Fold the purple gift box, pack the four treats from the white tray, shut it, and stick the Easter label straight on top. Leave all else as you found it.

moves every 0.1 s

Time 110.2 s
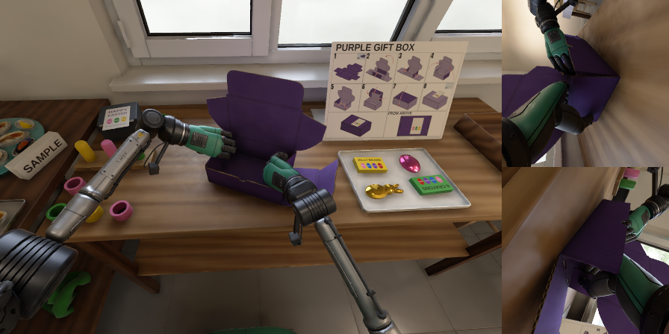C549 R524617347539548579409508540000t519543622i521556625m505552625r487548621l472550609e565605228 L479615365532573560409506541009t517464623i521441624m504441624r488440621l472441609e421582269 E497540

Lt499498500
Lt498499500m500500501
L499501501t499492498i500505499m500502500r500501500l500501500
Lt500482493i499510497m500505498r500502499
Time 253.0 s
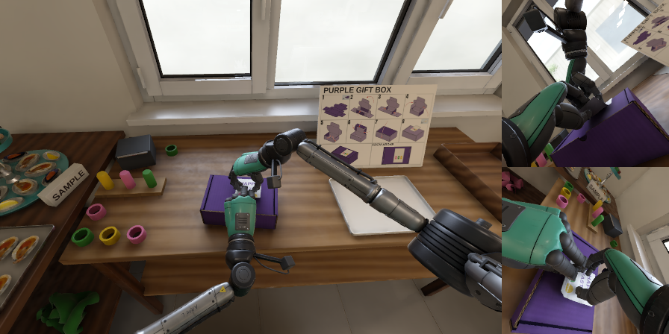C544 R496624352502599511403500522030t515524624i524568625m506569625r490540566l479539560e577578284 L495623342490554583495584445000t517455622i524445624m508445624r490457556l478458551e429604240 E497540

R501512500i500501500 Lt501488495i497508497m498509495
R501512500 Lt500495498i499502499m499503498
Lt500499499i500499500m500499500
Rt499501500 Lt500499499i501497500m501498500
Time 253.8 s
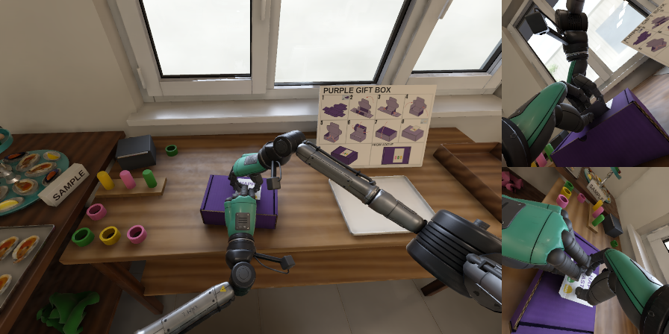C544 R496625352502599511403499522030t515523624i524568625m506569625r490540566l479539560e577579285 L495622342490554584495584446006t518463624i525442624m508442624r490457556l478458551e429604240 E497540

Rt501511498i499497500m500496499r500500497 Lt499497498
Rt500509498l501500497 Lt499495498
Rt500503499i500499500m500500501r500500497
Rt499493501i501504501m500504501r500500502l500500502 Lt498494498
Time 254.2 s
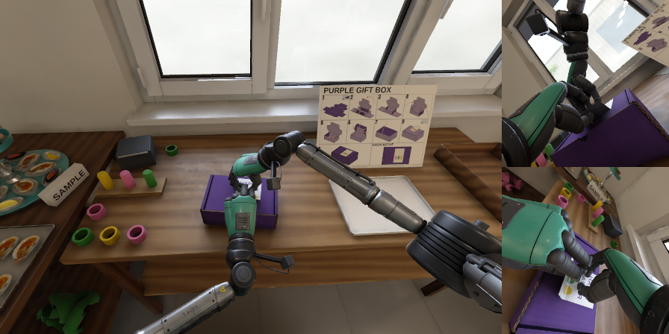C544 R495625352501599511403498522018t515532623i523566625m506565624r490540563l479540557e577579284 L495622342490554584495584446007t518463623i524442624m508440624r490457556l478458551e429604240 E497540

Rr500500502l500500502
Ri500505501 Lt498494498
Rt500495501i500505501r500500502l500500501 L500498498
Rt500494501 L499496495t499494498
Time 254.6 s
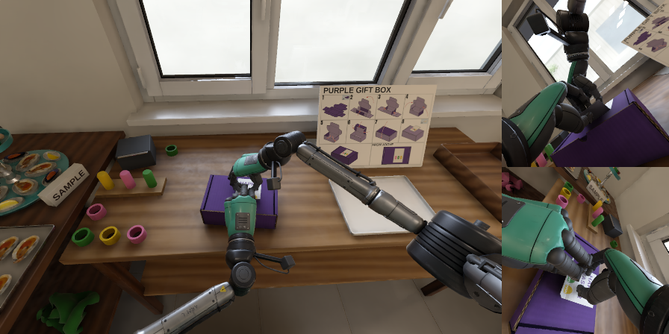C544 R495625352501599511403498522025t515528623i524567624m506569625r490540565l479539559e577579284 L495622342490554584495584446006t517462623i524442624m508440624r490457556l478458551e429604240 E497540

Rt500494502i500506502 L499494491
Rt501493502 L499494487
Rt500493502 L499493481t498491497
R503509500t498493501i500506501 L499493476t498489496
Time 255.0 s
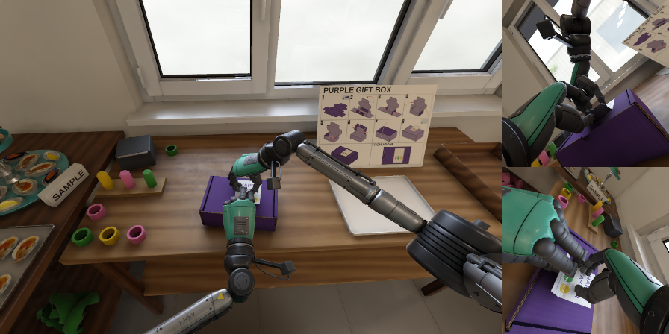C544 R495625352501599510402499522029t519525624i524569625m506569625r490540566l478539559e577579284 L495621337490554584495584445009t517465624i524442624m508440624r490457556l478458551e427604237 E497540

Rt496494501i500505501 L491491482t498488496e485497490
R503510501500500499500t494495500 L476487497t498486495e476493496
R503505501t492496500 L461484511t498490496e468488499
R503495501t492497500i500499500 L451482518t497491497e463485500
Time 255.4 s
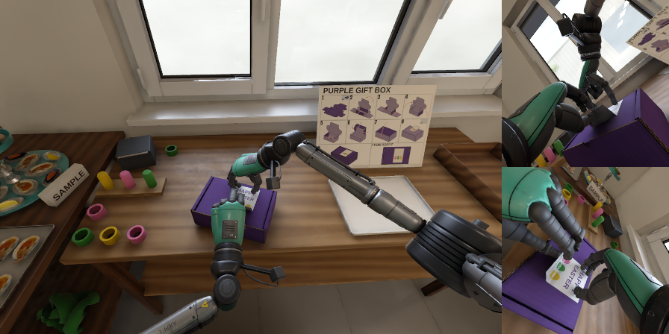C544 R495625352501599510402498522037t516521625i525579627m506569625r490540566l478539559e577579285 L487618335490554584495584445008t519464624i524442624m508440624r490457556l478458551e419602235 E497540

R504492508t496500500i499493500 L445481519t496491497e460481499
R503496519t501503500i499492499 L443483517e460479498
R501502521t503504500 L444485515t499496498e461476496
R501512512i500497499 L444486514t500501500i500500501e463474495
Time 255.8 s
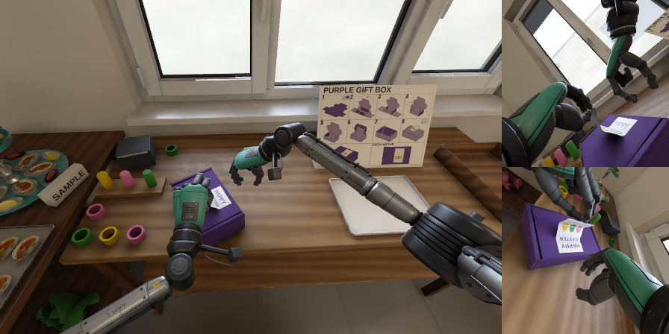C544 R496623357502600510402500522033t513522625i523570626m506569625r490540566l478539559e574577287 L465611342490554584495584446000t515456621i524442623m508440624r490457556l478458551e403594233 E497540

R500512503 L450487511t501507502i500499501m500499501r500502502l501501502e469475495
L461490508t500510503i500498501m499498501r500501504l500501503e477479496
R500501499 L476494505t500509503i500497501r500502507l501502506
R501500500 L489497502t499506502l500501504
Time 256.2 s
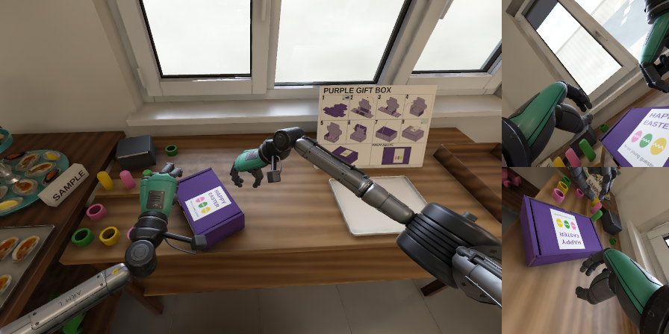C544 R496627358502599510402500522030t515524625i524569625m506569625r490540566l478539559e573577287 L448607346490554584495584446009t516464623i524440625m507439625r490458560l478459554e393585232 E497540

R500495500 Lt500504501r500500504
R500484500 Li499499500r500500502l500500502
R500479495 Lr500500502
R500483486 Lt500501500
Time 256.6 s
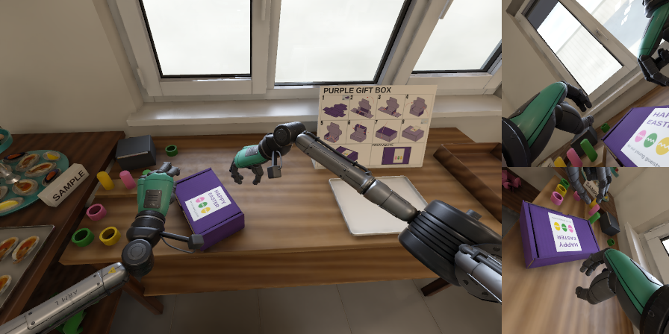C544 R496622358502599510402500522030t515524625i524569625m506569625r490540566l478539559e575576287 L448606345490554584495584446014t515468624i524438625m507438625r490459564l478460557e392585231 E497540

R499491474 Lr500500502l501500501
R497496461 Ll501500501
R497502459 Lr500501501
R498510465 Ll500501501
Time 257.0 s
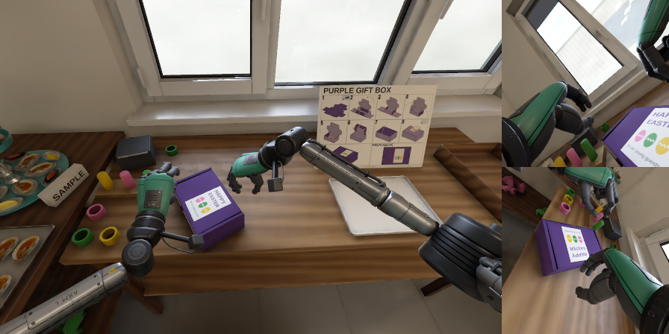C544 R496620344502599511403500522030t515524625i524569625m506569625r490540566l478539559e582579282 L448607345490554584495584446015t515468624i523438625m507438625r490459566l479460559e392585232 E497540

R499517478
R500520490
R499515498
hold
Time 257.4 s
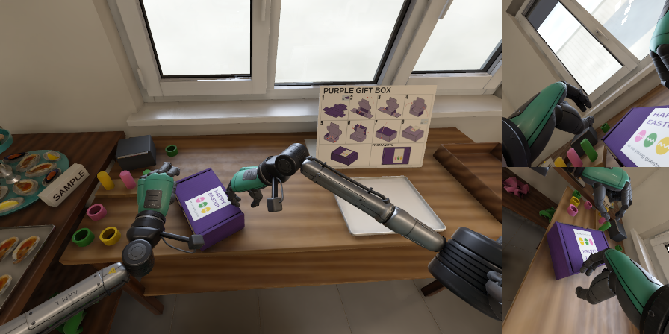C544 R495625339501599511403499522029t515524625i524567625m506569625r490540566l478539559e584582279 L448606346490554584495584446015t515468624i523438625m507438625r490460566l478461559e392585232 E497540

Ri500503501
hold
Ri500504501
Ri501505501
Ri501505502
R502507501i501506502
hold
Ri501507502
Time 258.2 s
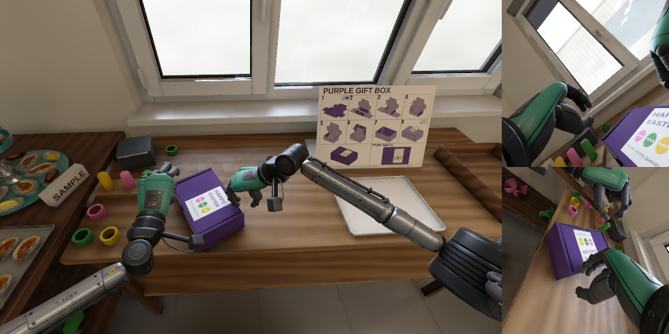C544 R495625339501599510403498522029t515524625i524567625m506569625r490540566l478539559e584582279 L448606346490554584495584446015t515468624i523438625m507438625r490460566l478461559e392585232 E497540

hold
Ri501508502 L499501502
hold
hold
Ri501509502
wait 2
R501496500i501510502
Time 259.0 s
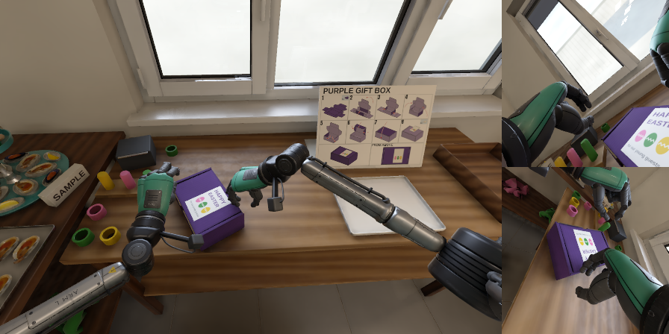C544 R495625339501599510403498522029t515524625i524568625m506569625r490540566l478539559e584582279 L447607346490554584495584446015t515468624i523438625m507438625r490460566l478461559e392585232 E497540

R502484500
R509469502501503500500i500506500
R521461502501505502500i499495499
R537467502501507503500i499493498
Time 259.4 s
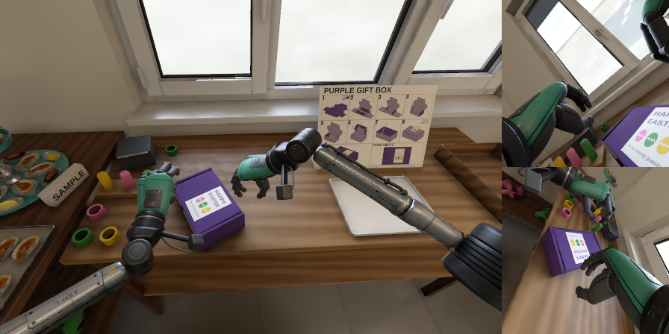C544 R501613339500599511404497527033t515524625i524574626m506569625r490540566l478539559e588579278 L448607346490554584495584446015t515468624i523438625m507438625r490460566l478461559e393585232 E497540

R550479503501507504500e539485482
R557489503501507504500i500497499
R558493504501507504500i500499500
R557494504501507503500
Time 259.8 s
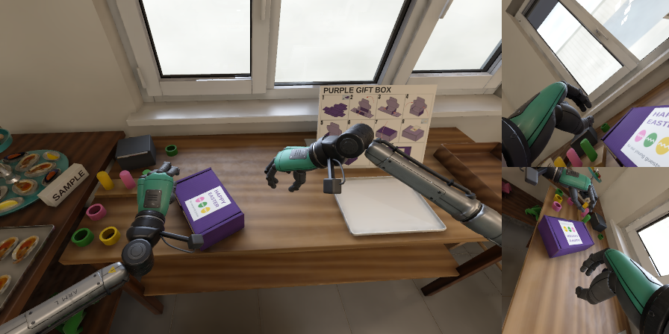C544 R523608341496599513407491536030t515524625i524570625m506569625r490540566l478539559e604573269 L447607346490554584495584446015t515468624i523438625m507438625r490460566l478461559e392585232 E497540

R555495504502507503500
R546496503502507503500
R534497502501506503500 L500500500
R518498501500504502500
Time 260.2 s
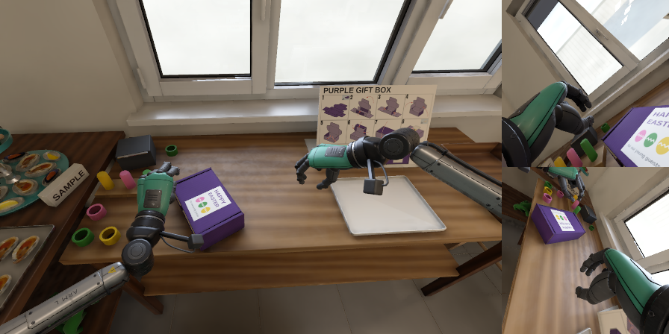C544 R540607342493598516411486544030t515524625i524570625m506569625r490540566l478539559e615566259 L447607346490554584495584446015t515468624i523438625m507438625r490460566l478461559e392585232 E497540

R507499501
R500500500500500500500
hold
hold
hold
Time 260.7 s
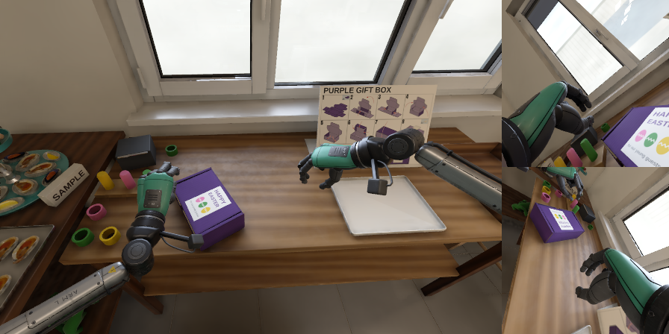C544 R541607342493598516412486545030t515524625i524570625m506569625r490540566l478539559e616565258 L447607346490554584495584446015t515468624i523438625m507438625r490460566l478461559e392585232 E497540

R500500500 L496501495496500494500
L492502490491501487500
L488503485489502483500
L486503481489502482500
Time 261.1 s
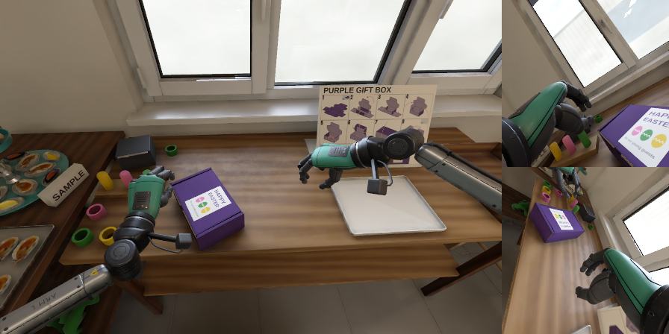C544 R541607342493598516412486545030t515524625i524570625m506569625r490540566l478539559e616566258 L445608341502563577508577437015t515468624i523438625m507438625r490460566l478461559e389581229 E497540

L484505479489502483500
L484505480489502483500
L486508481489502483500
L487511481488501483500
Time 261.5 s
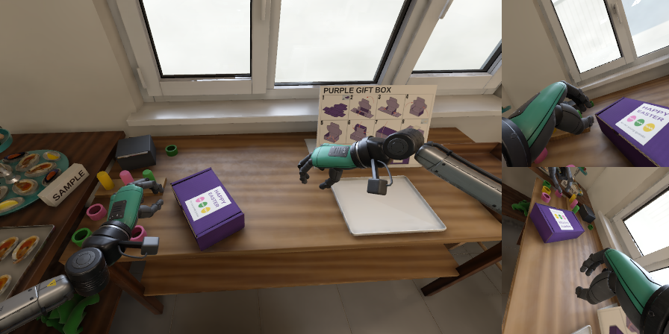C544 R541607342493598516412486545030t515524625i524570625m506569625r490540566l478539559e616566258 L440611332521572567523562425015t515468624i523438625m507438625r490460566l478461559e380569223 E497540

L491515483488501483500
L495518487489502483500e492482497
L499522492489502484500
L502524496489502484500
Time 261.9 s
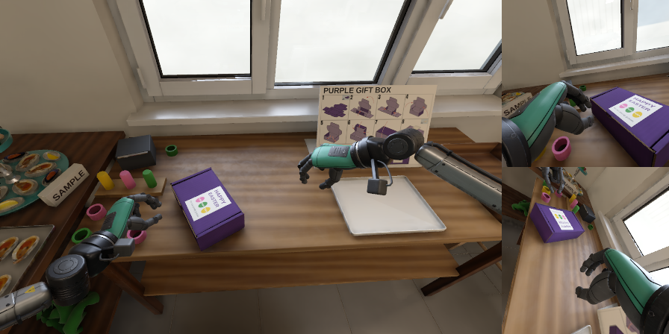C544 R541607342493598516412486545030t515524625i524570625m506569625r490540566l478539559e616566258 L439619327539574554534543416015t515468624i523438625m507438625r490460566l478461559e377562221 E497540

L505524499489502483500
L507524500489502483500
L507522502489501483500
L506520503490501484500
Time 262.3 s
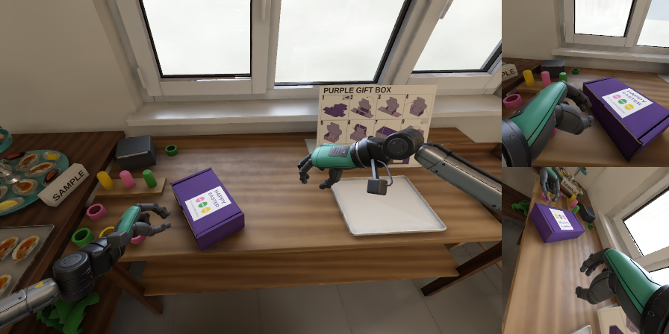C544 R541607342493598516412486545030t515524625i524570625m506569625r490540566l478539559e616566258 L442628328558569542540521411015t515468624i523438625m507438625r490460566l478461559e379567222 E497540

R500500500 L506517503493501489500
L506514503496501495500
L504508502
hold
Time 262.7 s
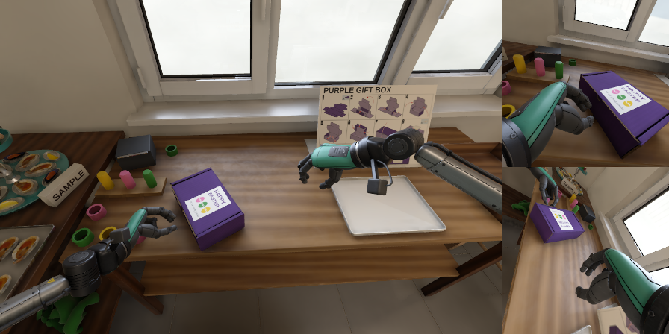C544 R541607342493598516412486545030t515524625i524570625m506569625r490540566l478539559e616566258 L444633328564567538540513409015t515468624i523438625m507438625r490460566l478461559e381571223 E497540

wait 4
L500499499
hold
hold
hold
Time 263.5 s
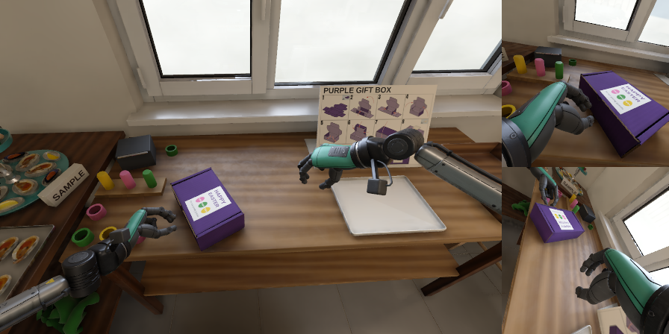C544 R541607342493598516412486545030t515524625i524570625m506569625r490540566l478539559e616566258 L444633328563567538540513409015t515468624i523438625m507438625r490460566l478461559e381570223 E497540

L509499501501499501500
L518499502503499502500
L523500500505498503500e511517501
L522501498506497504500e513519497
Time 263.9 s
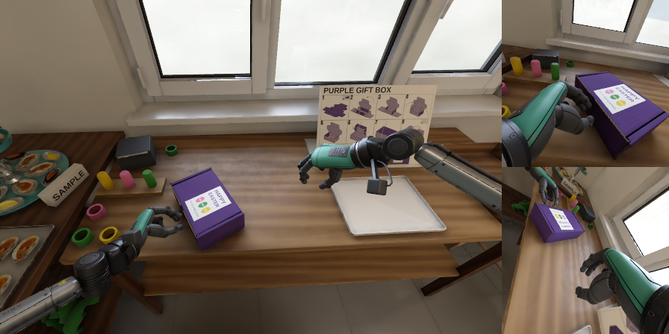C544 R541607342493598516412486545030t515524625i524570625m506569625r490540566l478539559e616566258 L450633329561567542541518411015t515468624i523438625m507438625r490460566l478461559e384575223 E497540

L523500496507496505500e516523494
L526500494509495507500e521527491
L528499495509494508500
L529499497509494509500
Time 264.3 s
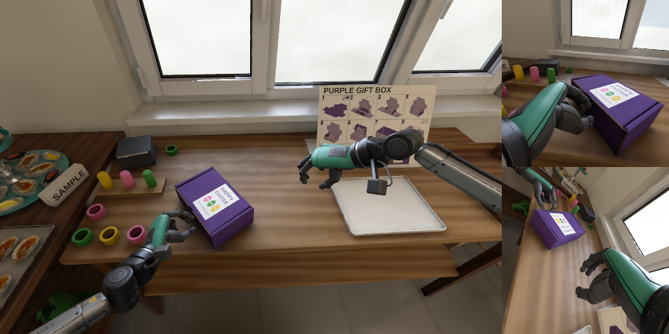C544 R541607342493598516412486545030t515524625i524570625m506569625r490540566l478539559e616566258 L459633327552567553545531416015t515468624i523438625m507438625r490460566l478461559e391584221 E497540

L529500499508495510500
L528500500508495510500i501500501
L528499502507495510500
L528500503506495510500
